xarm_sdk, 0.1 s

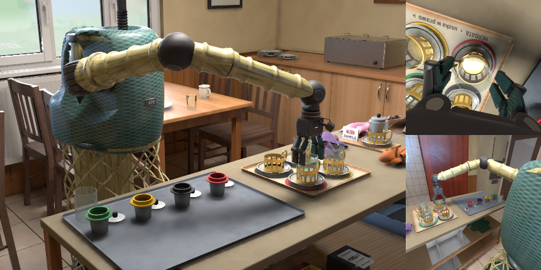R 832 150 98, 0 0 -100, -17 -99 0, 86. Base. Camera 1636 -1311 669, -63 72 -29, 75 66 -1
arm.set_servo_cartesian([831.8, 149.5, 97.7, 179.8, 0.2, -9.8])
arm.set_gripper_position(652)
base.move(0.0, 0.0, 0.0)

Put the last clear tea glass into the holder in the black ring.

arm.set_servo_cartesian([830.0, 144.5, 113.4, 179.8, 0.1, -9.9])
